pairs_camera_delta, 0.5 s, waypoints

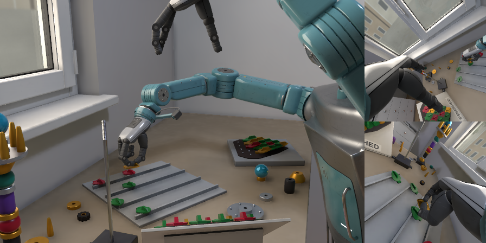R -138 126 1040, -1 99 13, -67 9 -74, 0, tips 18 36 106, 20 52 108, 6 44 66. L 12 -149 748, 1 97 26, 100 -3 5, 96, tips 15 12 123, 21 -106 124, 4 -106 125. Base. Camera 464, -1 -97 -26

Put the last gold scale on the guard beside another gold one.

R: position x=+105 y=-20 z=+65 rotation rx=+0.5 ry=-9.4 rz=-3.4 thumb thumb_x=+1 thumb_y=+6 thumb_z=-3 index index_x=+0 index_y=-5 index_z=-2 middle middle_x=+0 middle_y=+1 middle_z=-3 | L: position x=+0 y=+0 z=+0 | base forward=+0 left=+0 turn_left=+0.0
